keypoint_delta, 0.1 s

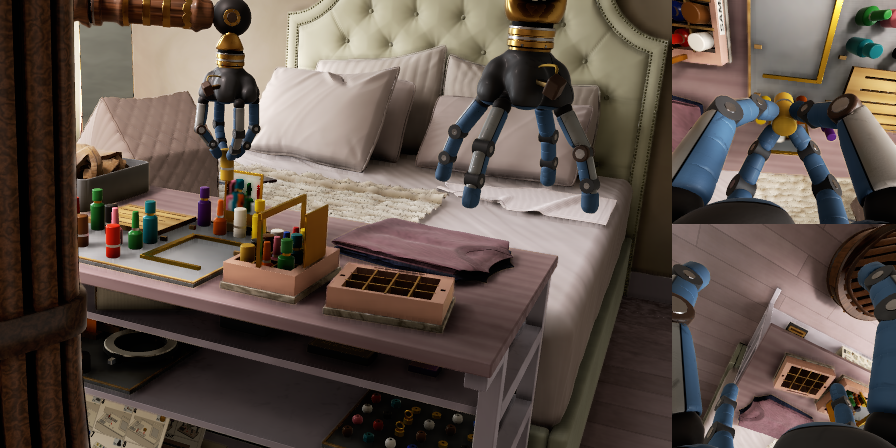R 255 227 1096, 0 100 0, -77 0 64, 195, tips 0 -110 179, 109 0 179, 0 109 179, -109 0 179. L -214 331 1767, 0 100 1, -88 0 -47, 23, tips 0 22 178, 21 0 178, 0 -20 178, -21 0 178. Base. Camera 553, 2 26 96, 100 -6 0

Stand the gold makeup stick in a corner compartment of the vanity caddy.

R500500500t500500500m500500500 L548492455513500506488500493t500487493i481500489m500520489r521501488 B500500500
